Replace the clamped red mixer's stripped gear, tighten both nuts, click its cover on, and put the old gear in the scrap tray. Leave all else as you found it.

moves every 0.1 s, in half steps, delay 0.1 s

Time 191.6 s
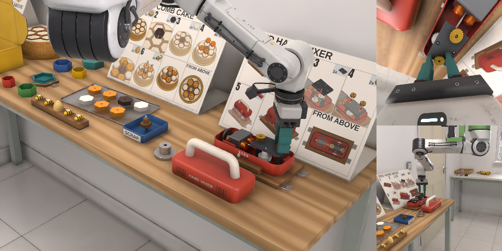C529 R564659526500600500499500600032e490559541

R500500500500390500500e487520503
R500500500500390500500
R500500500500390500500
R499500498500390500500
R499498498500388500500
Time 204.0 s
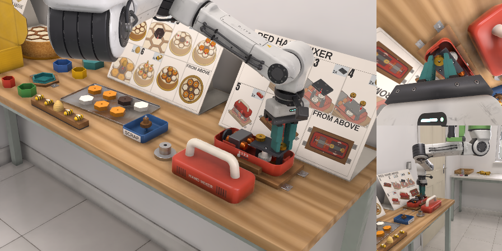C529 R564659526500600500401500484024e486567542

R501498502500610500500
R501498502500610500500
R501500502500612500500
R501500502500612500500
R501500502500612500500
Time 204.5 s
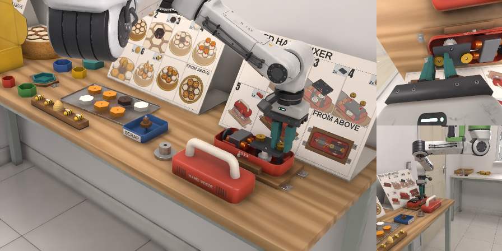C529 R564659526500600500434500575024e489562542

R499498498500612500500
R499498498500604500500
R499498498500568500500
hold
hold
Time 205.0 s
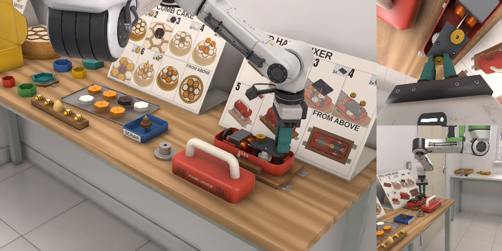C529 R564659526500600500497500600023e490559541

hold
R500498500500504500511
hold
hold
hold
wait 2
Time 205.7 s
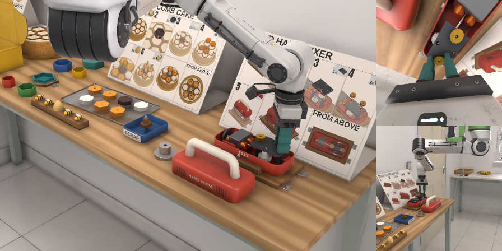C529 R564659526500600500498500600034e490559541

hold
hold
R500494500
R500482500
R492466496500488500500
R480450490500464500500
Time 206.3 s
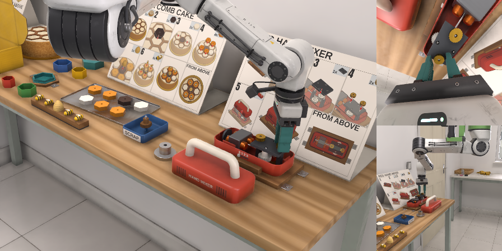C529 R564656526500600500498500600034e489557541

R481452489500460500500e468480507
R489474493500478500500e475512507
Re478538507
R499500498500494500528e484542505
R480496490500458500500e474528505
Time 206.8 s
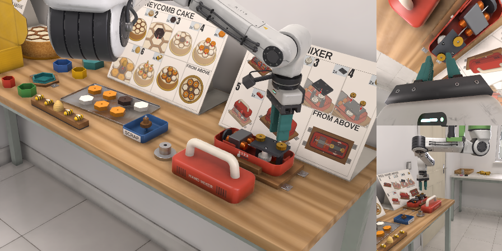C529 R561649524500600500477500597034e483560543

R460490478500418500500e462514507
R448488472500396500500
R447492470500390500500
R448490472500390500500
R448492472498390501500
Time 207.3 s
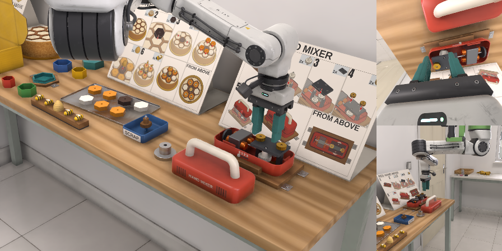C529 R550647518500600500414500551054e471563545

R448492472498390501500e450524501
R447492470500390500500e442548497
R450490471500392500500e441548495
R451492472500396500500e451540492
R460494478500414500500
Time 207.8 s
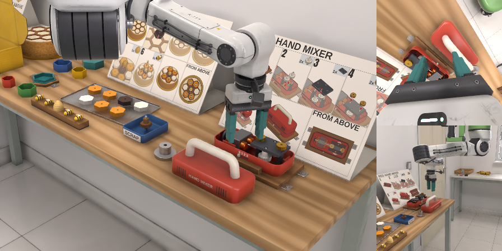C529 R536644511500600500411500455062e456572544

R469494483500436500500
R483496491498464501500
R495498496498486501500
R500500500
hold
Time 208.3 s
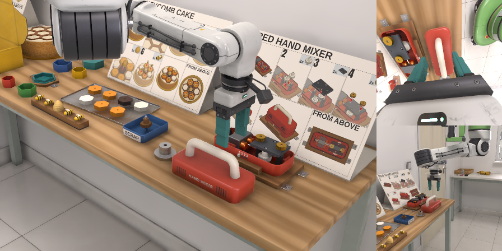C529 R531643508500600500435500424062e452575543

hold
hold
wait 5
R484516512500500500484
R468534527
R457546536
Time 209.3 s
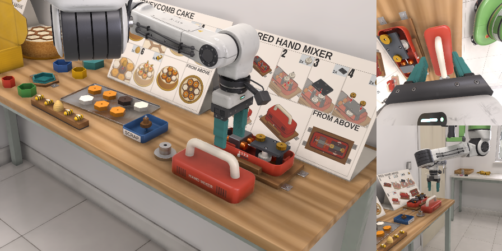C529 R527647511500600500435500424062e448576542

R459548535
R473548521
R491548507
R499544498
R500538500
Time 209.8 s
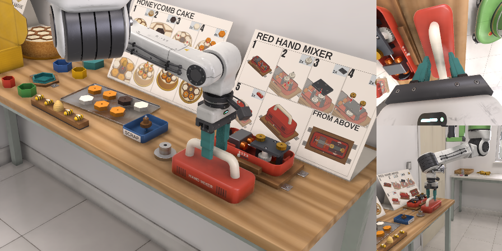C529 R522660516500600499435499424046e441582540

R500522500
hold
R500500500
R500500500500500500460
R500500500500500500460
R500498500500500500460
hold
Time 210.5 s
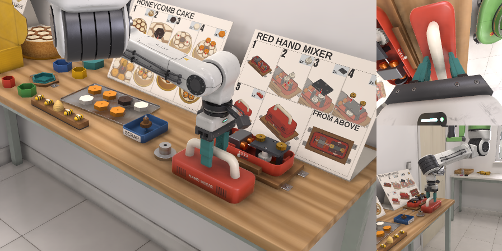C529 R522663516500600500435500424046e441584539

R500498500502500499460
hold
R500500500500500500500
hold
hold
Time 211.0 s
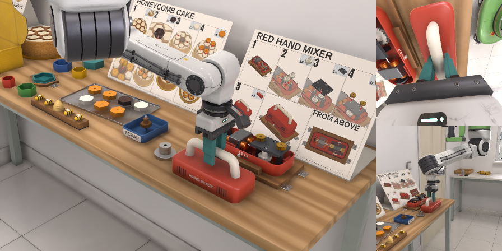C529 R522663516500600500435500424026e441584539

hold
R499472498
R500440500
R500414500
R505402504e497448510
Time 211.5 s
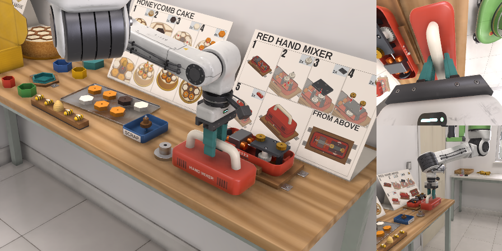C529 R522652516500600500435500424026e441577541

R522406518e512464509
R543424535e530484510
R562454553e547494512
R573480565e560496512
R579494570e571496511
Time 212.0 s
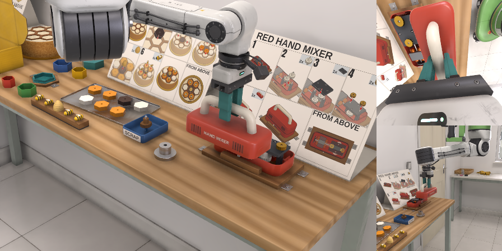C529 R534636526500600499435500424026e449572543

R577500567
R563516555
R547532542
R526544523
R508546507
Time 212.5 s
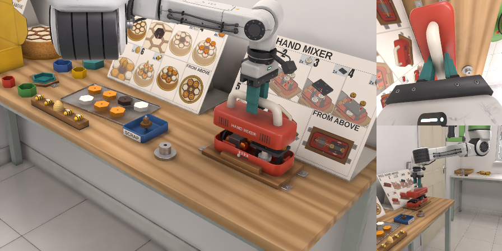C529 R549642539500600499435499424026e463574544

R500530500
R499510498
hold
hold
R499512498
R500522497
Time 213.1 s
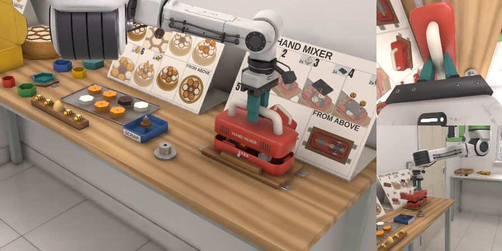C529 R549646539500600500435500424026e463577544

R500524497
R499520498
R499520498
R497522500
R497524500
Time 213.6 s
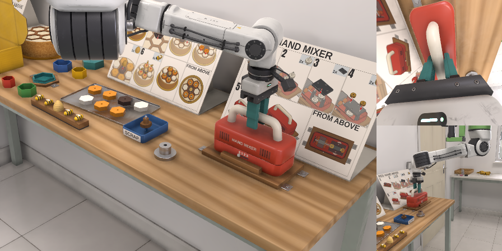C529 R549650539500600500435500424026e464579543

hold
hold
R497508500
R497496500
R497494500
hold
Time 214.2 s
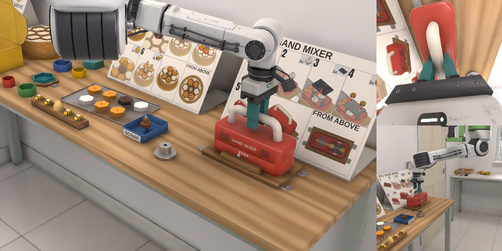C529 R549650539500600500435500424026e464579543

hold
R497494500500500500530
hold
hold
hold
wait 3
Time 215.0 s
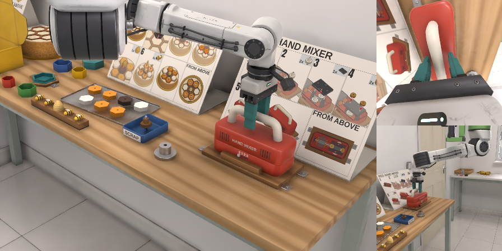C529 R549650539500600500435500424053e463578543

hold
R500482500
R500452500
R495424496e492462506
R488406484e485452507
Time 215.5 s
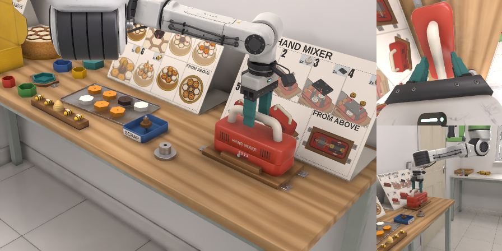C529 R548643539500600500435500424056e462573544

R473408468e477470503
R454424447e463496498
R451446440e462504497
R457464447e469508496
R471478466e482512496
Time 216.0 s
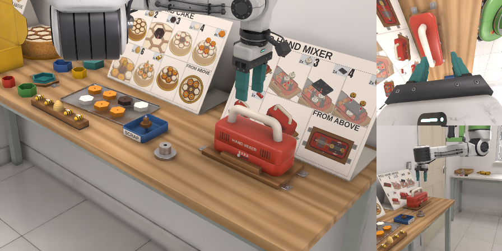C529 R539623528501600500435501424056e454570544

R488490484e493512498
Re500502500
hold
hold
hold
